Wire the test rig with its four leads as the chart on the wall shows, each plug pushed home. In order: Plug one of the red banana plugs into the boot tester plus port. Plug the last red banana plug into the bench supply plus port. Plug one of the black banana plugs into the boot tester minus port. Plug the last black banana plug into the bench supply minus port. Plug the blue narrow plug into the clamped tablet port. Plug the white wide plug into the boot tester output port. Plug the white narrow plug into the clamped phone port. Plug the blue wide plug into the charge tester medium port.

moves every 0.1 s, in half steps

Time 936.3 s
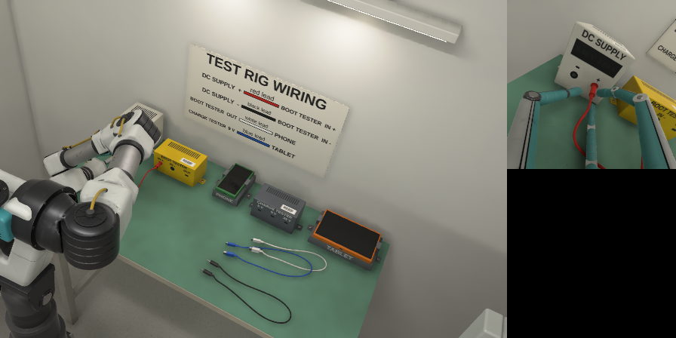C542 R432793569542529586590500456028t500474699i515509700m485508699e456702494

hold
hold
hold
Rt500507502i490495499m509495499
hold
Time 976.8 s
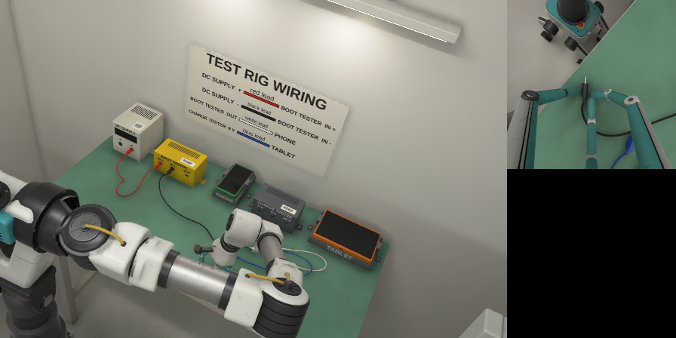C542 R514801454475597506525501597014t500470700i506502701m496502699e545693371

Rt500505500
hold
R495510498502500499500t500506500
hold
hold
Rt500506499
Rm499499500
hold
Rt500506500m499500501
Rt500505500m498500501
hold
Rt500506500
hold
hold
hold
hold
Rt500506500
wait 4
Rt500506500
hold
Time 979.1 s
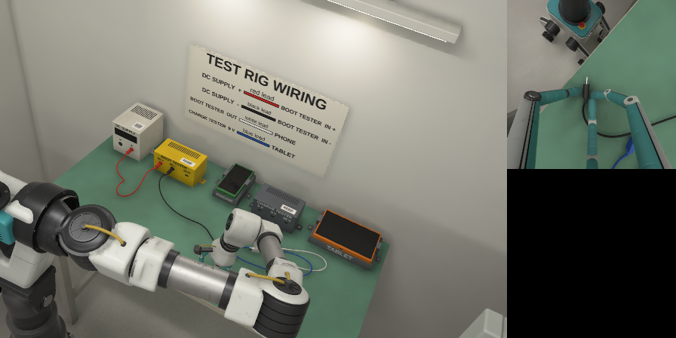C542 R514801454475597505524502597013t500473700i505501701m496505699e545693371

hold
Rt500502500
Rt500511497i485493494m509492496
Rt500521493i474487486m520486489
Rt500529490i466483480m529481483
Ri470487483
Ri477490487m525480485
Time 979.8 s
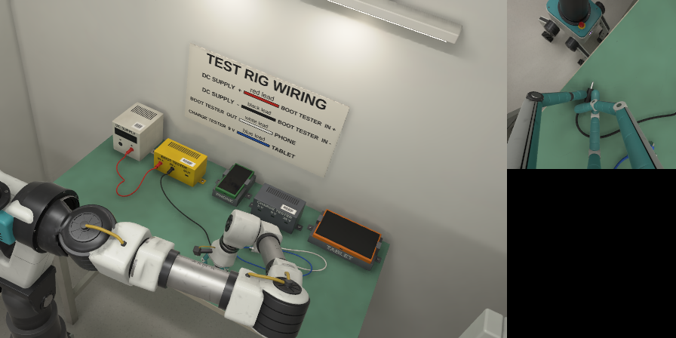C542 R513803454475597505524501597025t500495692i473482682m518494688e545693371

Rt500519495i498498501m510486493
Rt500507499i500503503m507492496
R497496499t500507499i499503503m508491496
Rt500491505i517513513m489502507
Rt500499501i508507507m499496501
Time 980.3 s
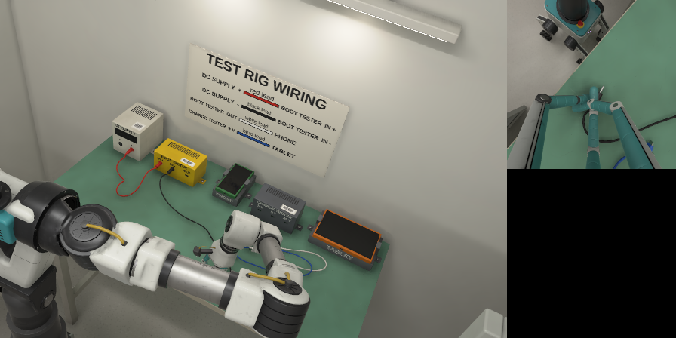C542 R514803454475597506524500597020t500497694i476484687m517496692e545693371

Rt500509497i497501499m509489493
Rt500512495i497501496m511488490
Ri498502498m510489491
Rt500509496i502503501m507491493
Ri502503502m506491494
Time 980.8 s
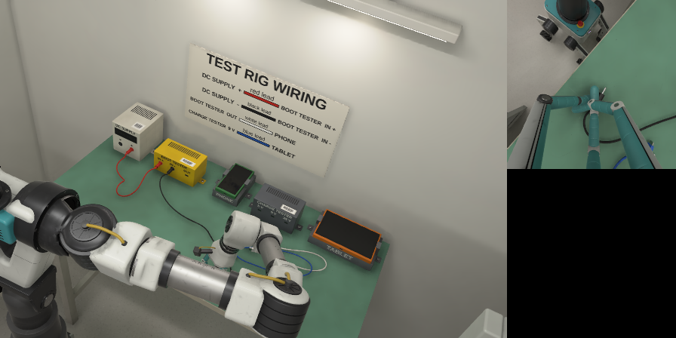C542 R514803454475597506525500597023t500501693i473483683m521494689e545693371

R497496499
R501488497
R505478497t500505499i505505505m502492497
R507470497t500497502i513510510m493497502
R509466496t500490505i522515514m484503507
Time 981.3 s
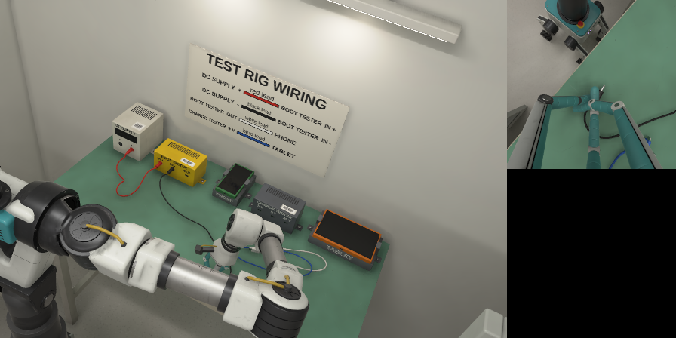C542 R515800454475597506525500597020t500499694i476484685m518496691e544693369

R509466496t500489504i523515513m483503507
R509468496
R506476495m496497501
hold
Rt500501500m500495499
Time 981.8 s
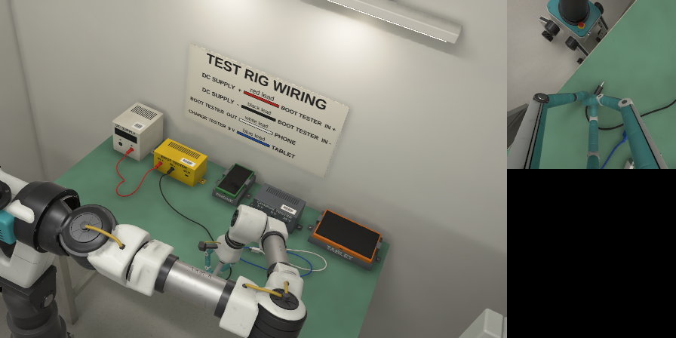C542 R516795453475597506525500597007t500489698i489493693m503503698e543694366

Rt500501501i513509506m494498501
hold
Rt500502501i512508506
Rt500491500i512508505m491499499
Rt500492500i509506502m492500499
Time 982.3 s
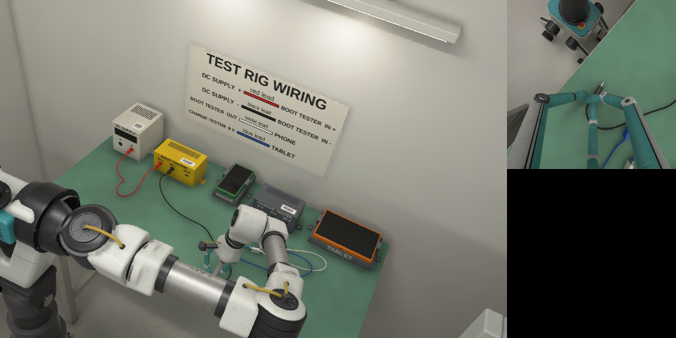C542 R516795453475597506525500597006t500484699i499498697m494506700e543694366

Rt500492500i508506502m492500499
Rt500490501i508506501m492504500
Rt500490500i509506501m492505500
Rt500490500i509505501m491505500
Rt500490499i510506501m490505500
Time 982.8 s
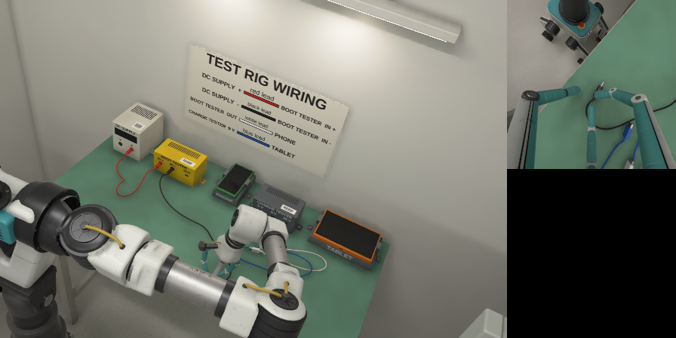C542 R516795453475597506525500597032t500469700i512507698m481511699e543694366

Rt500490499i510506501
Rt500493500i510506501
Ri508504500
Ri505503500
hold
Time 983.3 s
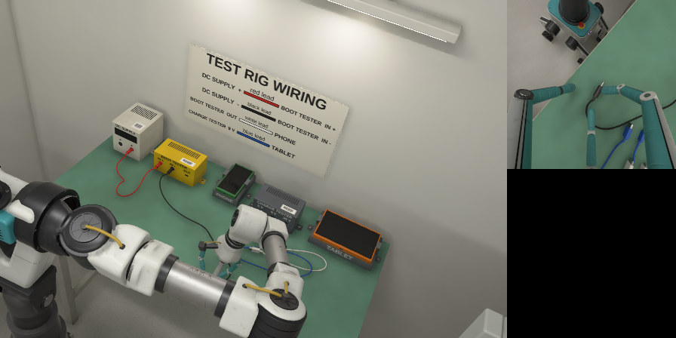C542 R516795453475597506525500597052t500460700i525515699m475514699e543694366

hold
Rt500509500i492495501m508496501
Ri494497502m506497502
Ri494496502m506497502
Ri492495500m508495500
Ri491494499m510494499
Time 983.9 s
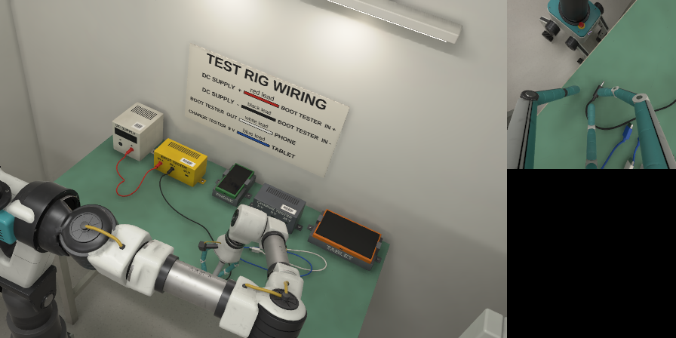C542 R516795453475597506525500597031t500469700i515508701m485509701e543694366

Ri490494499m510494499
Ri492496499m508496499
hold
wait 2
R496500506500502500500
R496504515500506500500
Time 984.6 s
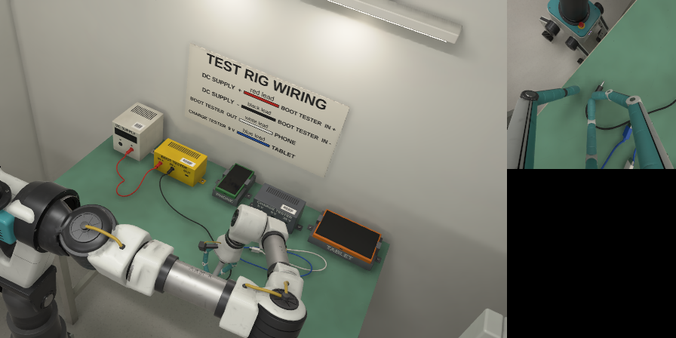C542 R516795453475597506525500597017t500469700i506503700m494504700e543694366

R496512524500512500500
R496516530500516500500
R496524529500514500500
R496528520500510500500
R496528511
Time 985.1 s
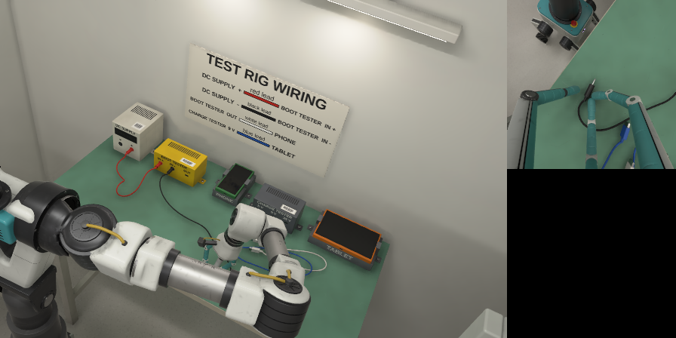C542 R516799458475597508532501595017t500469700i506503700m494504700e545692372

R497524503
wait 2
Rm499502502
Rm498502503
Rm497503503
Rm497504503
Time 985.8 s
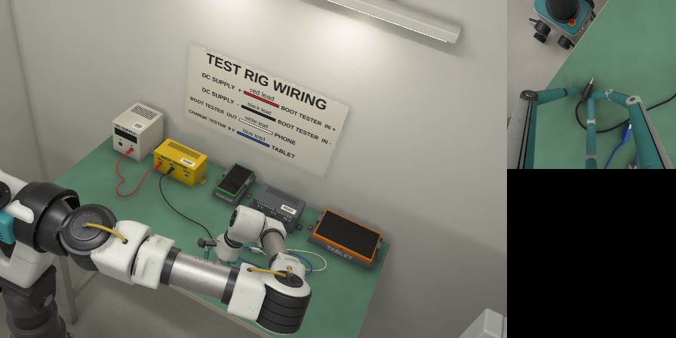C542 R517801459475597508534500594016t500469700i506503700m495502699e546692374

Rt500503500i497498500m501500501
R495508498t500505500i496498500m503499501
hold
R495510498t500506500
Rt500506500
hold
R495510498502500499500t500506500
Rt500507499
hold
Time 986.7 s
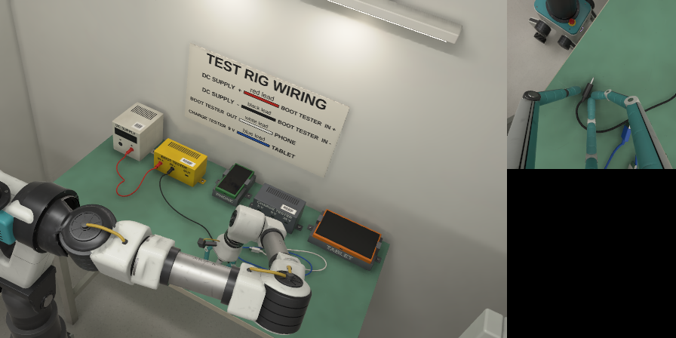C542 R517801459476597508534501594014t500471700i506502701m496502699e546692375

hold
Rt500506500m500501501
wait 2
Rt500506500
hold
Rt500507499
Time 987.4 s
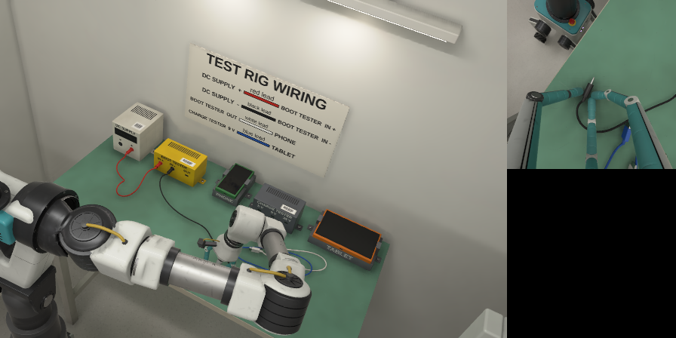C542 R517801459476597508533501594011t500476700i506502701m496503699e546692374

hold
Rm500499500
Rt500506500
Rm499501501
hold
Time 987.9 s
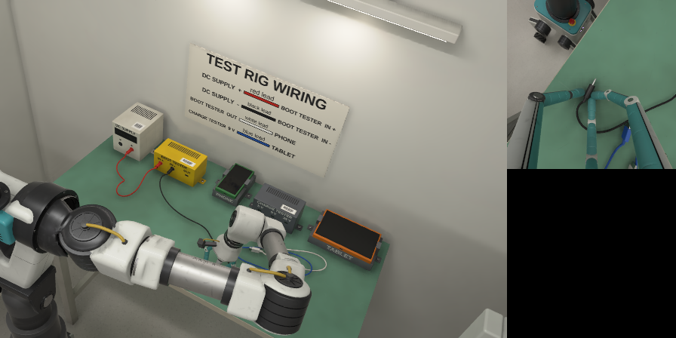C542 R516801459476597508533501594009t500479700i505502701m495503699e546692374

Rt500506500
hold
Rt500506500
Rt500503499i495498498m501499500
Rt500512496i484491493m512492495
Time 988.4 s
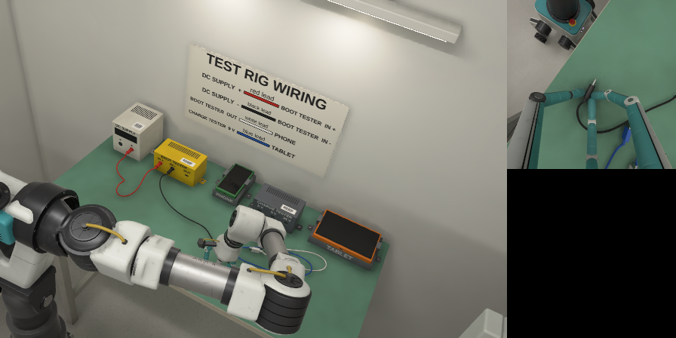C542 R516801459475597508533501594009t500479700i505502701m495504699e546692374

Rt500522492i473485485m523486488
Rt500528489i466481480m530482483
Rt500526491
hold
R495504498
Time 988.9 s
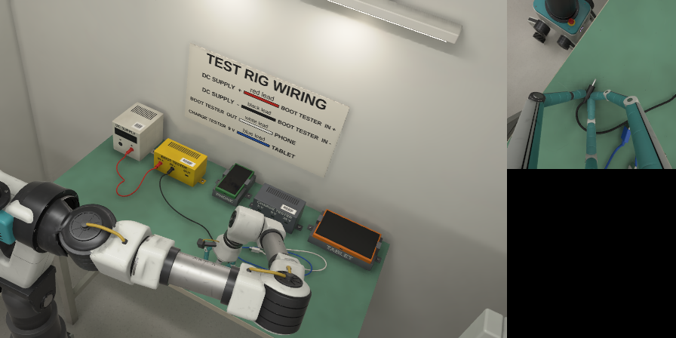C542 R516802459475597509534500594004t500483698i503501699m497501698e546692374

R491490500500502500500
R484472503500506500500
R461454516500514500500i468482481
R434442528500522500500t500517495i476487487m521488490
R404440545500528500500i476487488m520488490e505494531
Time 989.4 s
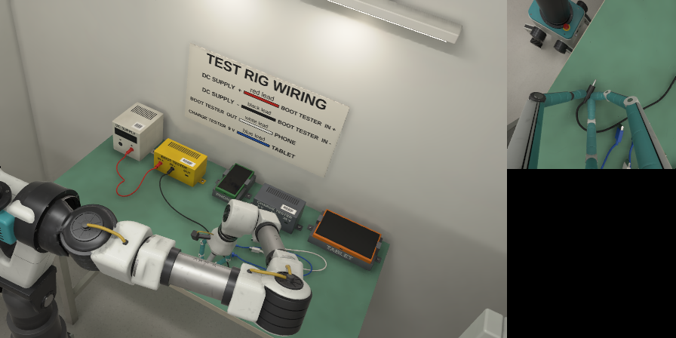C542 R510796462476597511541500591004t500483698i503501700m496502698e545692374

R382444555500534500500e511490557
R371448564501540502500
R368452572501546502500
R369458583501552502500
R370464591501556502500
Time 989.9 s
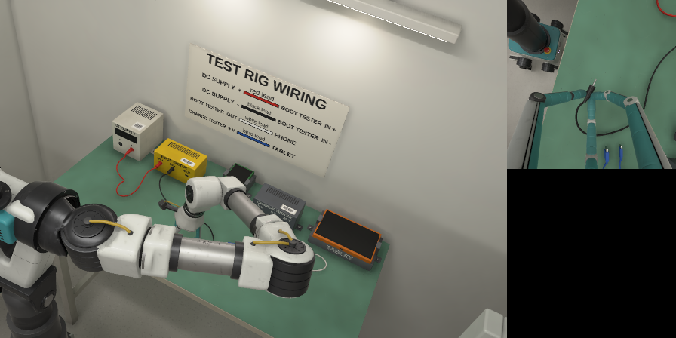C542 R487786476480597517565500576004t500483698i504502700m496502698e548688392

R373470596502560504500
R375472596503562503500e478468680
R375472596503562503500e462470685
R374472598503562501500
R375478602501562502500
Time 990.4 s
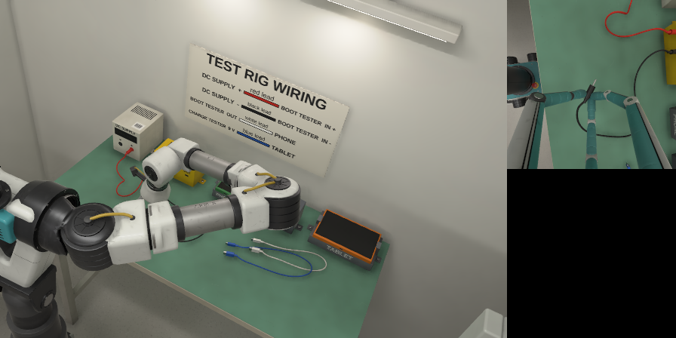C542 R464781496488596524590500544004t500483698i504502700m496502698e543682429

R376486604501562502500
R380494607503562501500e400498670
R380498607503560501500
R380500608504560500500
R381500610504560500500
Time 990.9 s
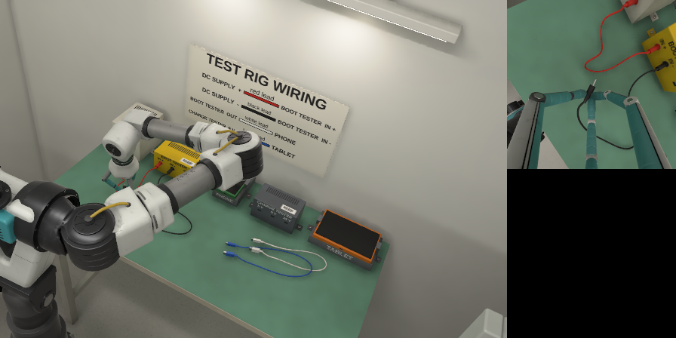C542 R442781517499596527600500505004t500483698i504502700m496502698e523682463

R381500610504560500500
R382502612503558501500
R387506614503554501500t500518494i475486486m522487489
R394510618503552501500t500521493i472484484m525486487
R405518623504546500500t500523492i469482482m528484485
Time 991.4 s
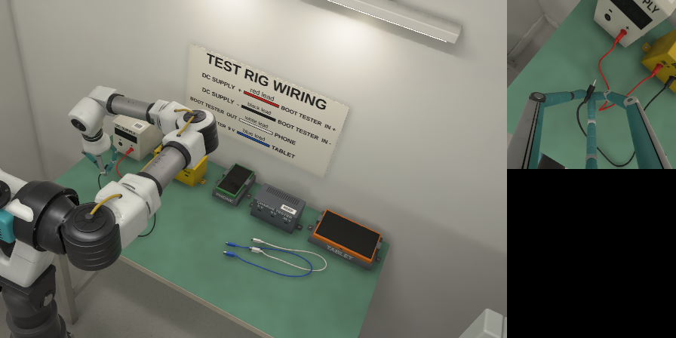C542 R422782540509596527595500468004t500483698i504502700m497502698e495687485

R422526627504542500500t500524491i467482481m529483484
R454538619504532498500
R486546603502524499500
R508544580503516501500
R519538560503510501500
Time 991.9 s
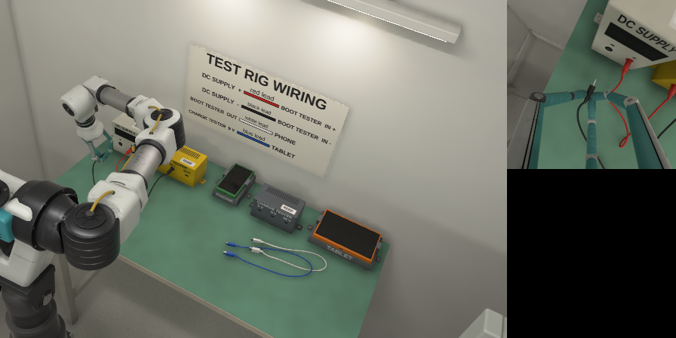C542 R415790561515596525587500450003t500484698i503502700m497502698e475695492

R517524536
Rt500516495i476486487m521488490
Rm520488490
hold
R499498498502500499500
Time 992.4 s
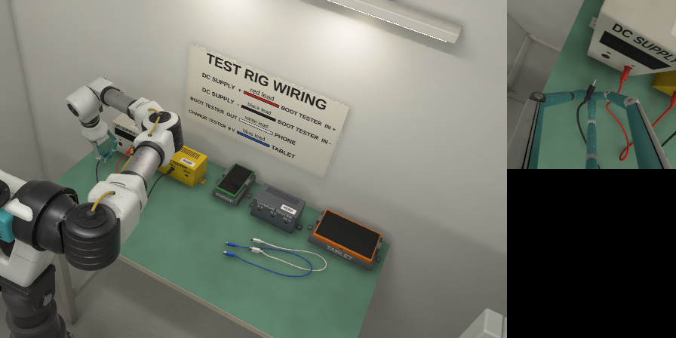C542 R417792564515596525586500449004t500483698i504502700m497503698e473698492

hold
hold
R501498506
R506498513502498499500
R511498524502496499500
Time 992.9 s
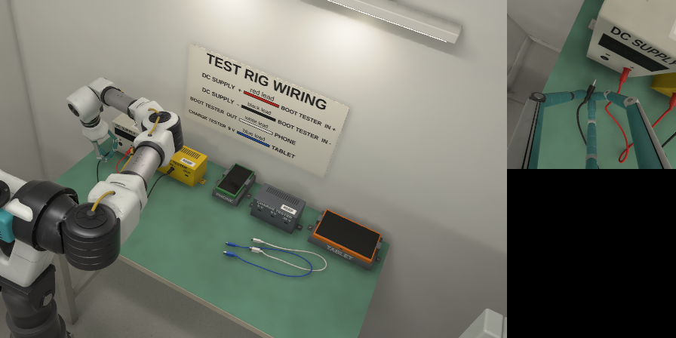C542 R418792566515595526586500449004t500483698i504502700m497503698e473698492

R514498531502494499500
R517498536503494497500
R517498536
R514498531
R512498525502498499500
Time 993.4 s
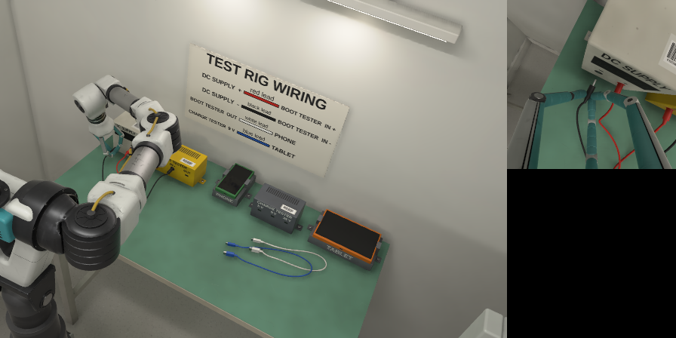C542 R421792572516595527588500452004t500483698i504502700m497503698e472698493

R508498518
R504498514
R502498510
R502498510
R502498508
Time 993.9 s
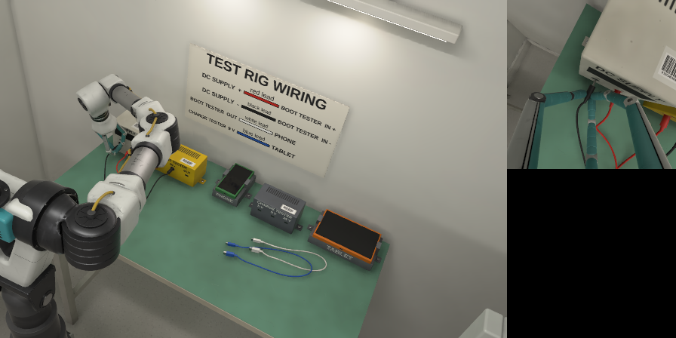C542 R423792575515595528588500452004t500483698i504502700m497503698e471699493

R502498510
R504498509
R505498511t500518494i475486486m522487489
Rt500520493i472484484m525485487
Rt500523492i469482482m528484485
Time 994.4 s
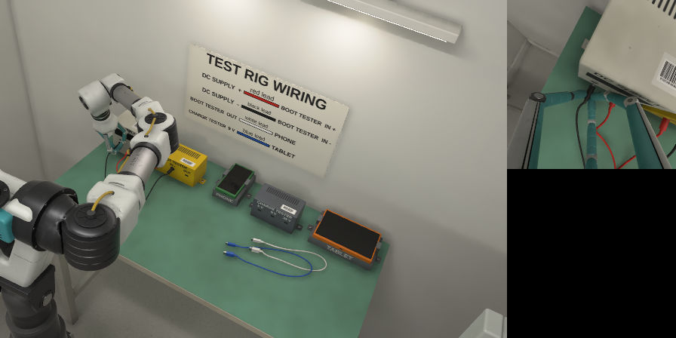C542 R423792577515595528588500452004t500483698i503502700m496502698e470699493

Ri468481481m529483484
hold
hold
Rt500491500i506503499m492505501
Rt500492500
Rt500492499i506504499m491505501
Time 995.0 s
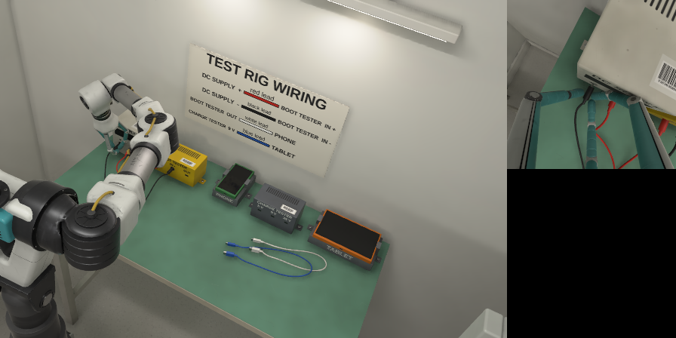C542 R423792577515595528588500452015t500477698i505503698m490506699e470699493

Rt500494500i509505501m493504501
Rt500499500i510505501
Rt500502501i511504501
Ri513504502
Ri515504503
Ri517504504
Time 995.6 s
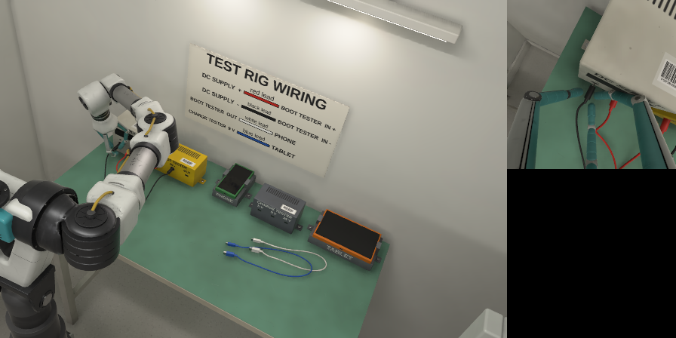C542 R423792577515595528588500452022t500476698i509507698m485509700e470699493

Ri518503504
Ri518502504
Ri518501503
hold
Ri516500502
Ri515499501
R503496503507500497500i514499500
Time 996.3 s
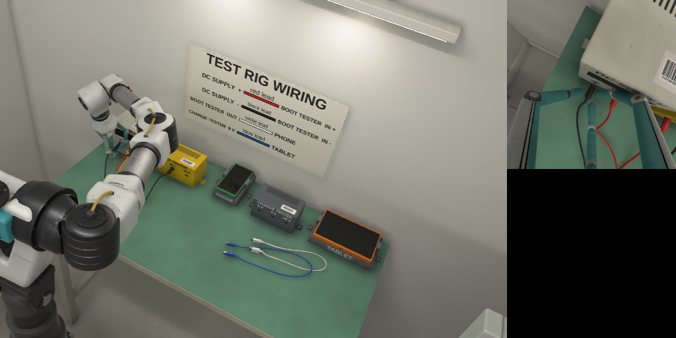C542 R423792576515595528588500452024t500476698i512507700m485509700e470699493

R500498500517498490500i513499500
R495500494530498484500
R490502489542496476500i515502502
R488504484553496471500i515505503
R484510481562496467500i511508503
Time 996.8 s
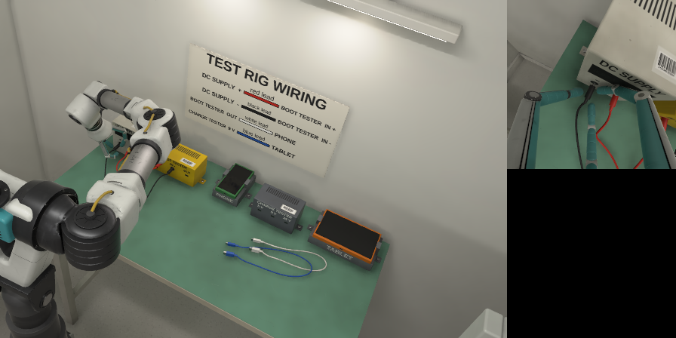C542 R423792576525585546588500453031t500476698i523507700m485509700e470695493

R484512479567496464500i501508502
R482514480569496464500i490506500
R483514482567496464500t500499501i489498499
R482512484564496468500t500498501i492494498
R483510486557496471500e426574492
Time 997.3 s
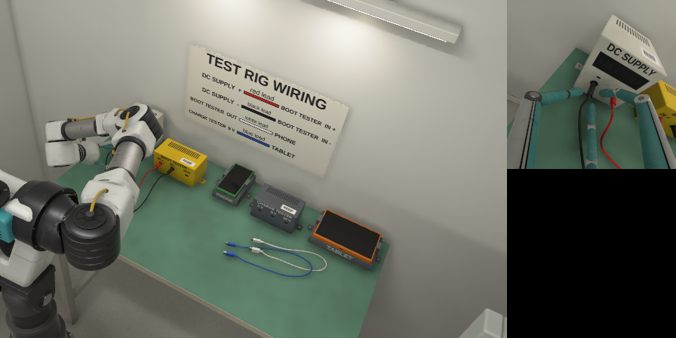C542 R422793575539550577589500455029t500475699i516512701m485509700e456698495

R486506489546498476500i499497499e444572489
R490504492531498486500t500499500
hold
hold
R499500498504500498500
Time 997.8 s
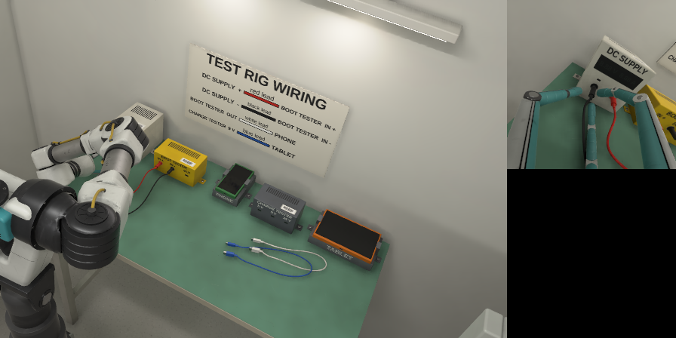C542 R420793575542528586590500456028t500474699i515509700m485509700e449707493

hold
R499498498
Rt500509500i492495500m507496500
Rt500507502i490494499m509494499
Rt500507501i490494498m510494498
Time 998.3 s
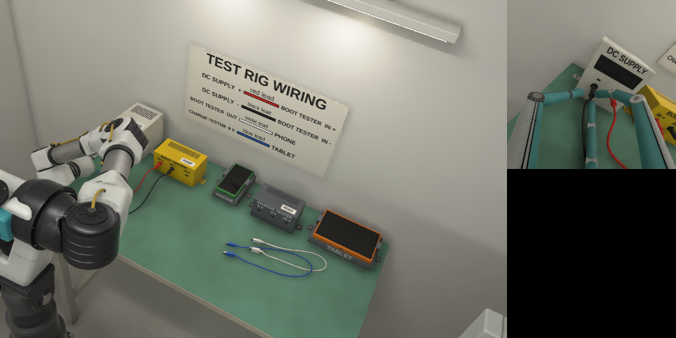C542 R420793575542527587590500456015t500480700i509505700m491506699e449708493

Rt500509500i492496498m507496499
Rt500511498i489494496m507496498
Rt500511498i488493495m510495496
Rt500509498i488492495m512494495
Rt500511498i487491494m514493494
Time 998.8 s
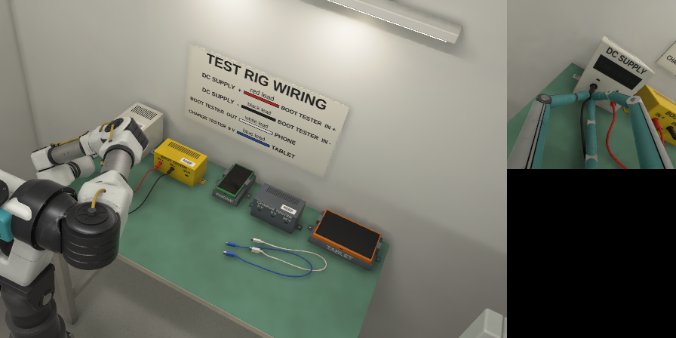C542 R420793574542527587590500456003t500489700i505504699m494503699e449707493

Rt500512497m514493494
Rt500514496i488490494
hold
hold
R500496500
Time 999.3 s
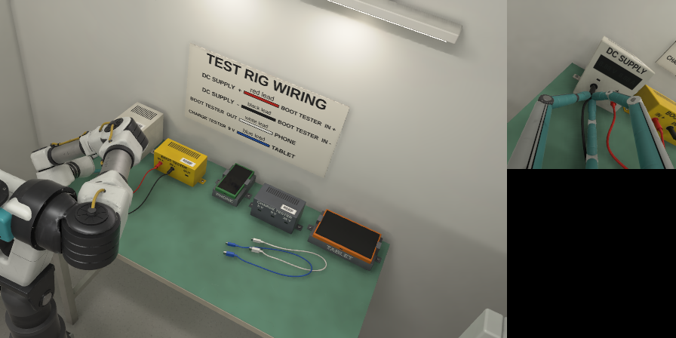C542 R420793574542527587590500456002t500491700i505504699m495504699e449708493

R501494502
R503492505
R503494507
R505496511
R507496515
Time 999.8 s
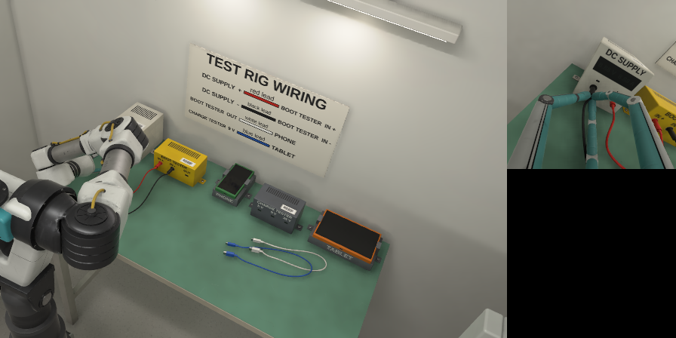C542 R420792575542527587590500456002t500492700i505504699m495504699e449707493

R508496516
R511496519
R512498521t500506497m503497498
R514498525t500510496m505494497
R514496526t500514495m508492496
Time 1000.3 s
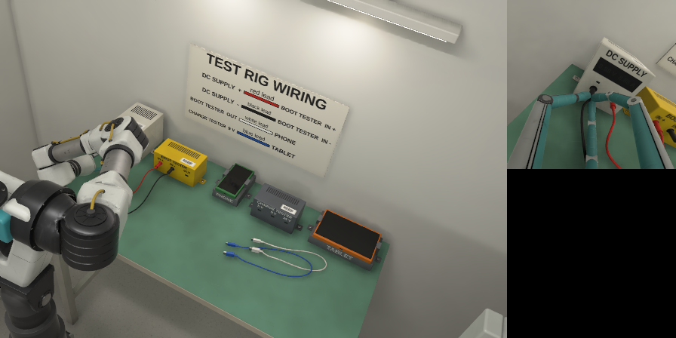C542 R420792576542528587590500456002t500492699i502504697m492505699e449707493

R516496526t500515495m512489494
Ri494493498
R516498526
hold
hold
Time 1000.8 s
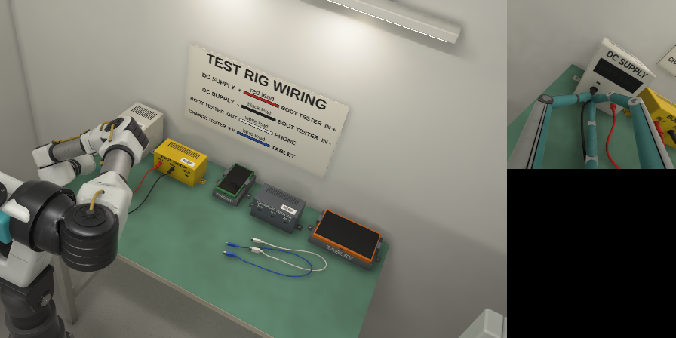C542 R420792576542528587590500457002t500494699i502506697m492505699e449707493

hold
R518496525
hold
R521496526
R519496527
Rt500502501
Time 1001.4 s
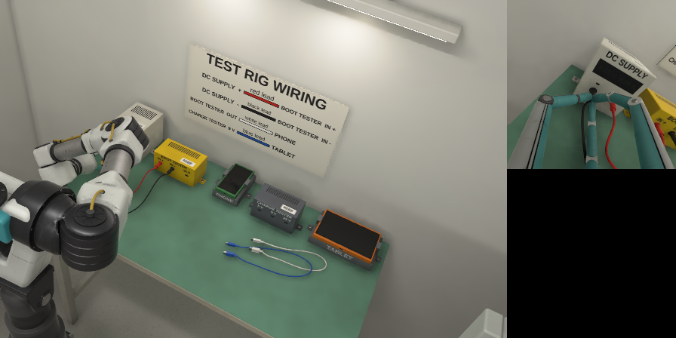C542 R421792577541528587590500457001t500495698i502506697m492505699e450706493

Rt500504501i496495499
Rt500505501
Rt500506501
Rt500507500
hold
R519498522
R517498517
R514498511
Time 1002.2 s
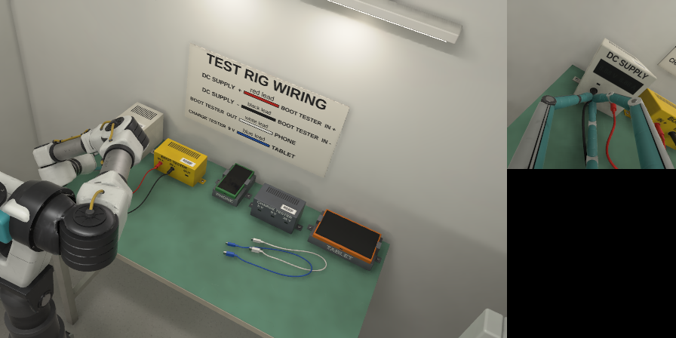C542 R420792577541528587590500457001t500496700i503507698m492506700e450706493

R511498504
R508498498
hold
Rm511489494
Rt500508498
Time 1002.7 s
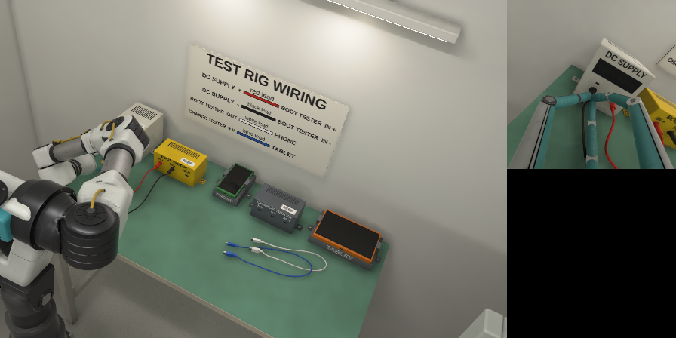C542 R421791576541527587590500457000t500495701i503504698m493505699e450706493

Ri496497499m511490495
R505498502
hold
Rt500493499i507504500m497502500
Rt500495499i506503499m496503500
Rt500495498i506503498m494503499
Rt500495498i503502500m497502500
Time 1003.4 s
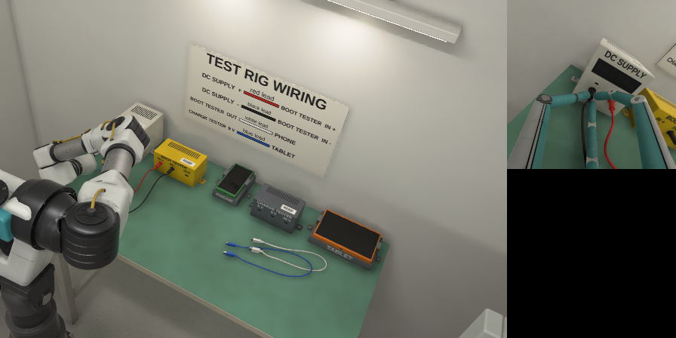C542 R421791576542527587590500456010t500490699i508507697m489508699e450706493

Rt500494499i501501501m501499500
Rt500490501
Rt500488502i500499501
Rt500488501i501499501m500499500
Rt500490500
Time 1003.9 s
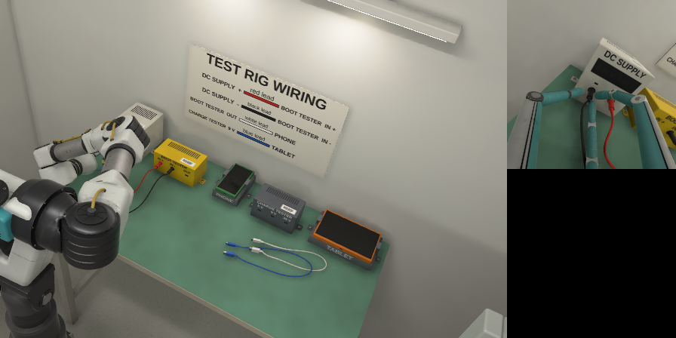C542 R422791577542527587590500456021t500475700i510508699m490507699e450706493

Ri501499501
Rm499500500
hold
hold
R493492485493494494500
R488484470484488490500
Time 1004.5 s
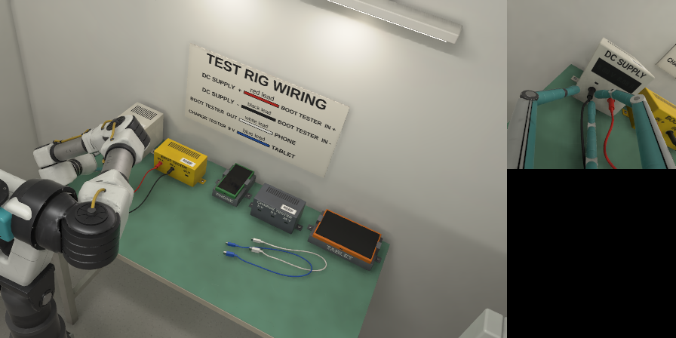C542 R421791576541528587590498457025t500469699i511507700m489507699e450706493

R484476461474482481500
R484468461466480474500e528444507
R484462466457478465500e531444505
R486456469449476457500e530436504
R495450465446472455500
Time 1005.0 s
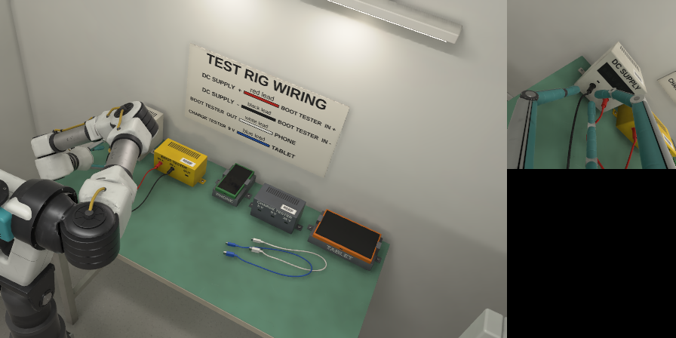C542 R418786569537542583592471474025t500469699i511507700m489507699e455695495

R502442457444468455500
R512436446443462458500
R520430438444458460500
R524426434445454462500
R527426430446450465500
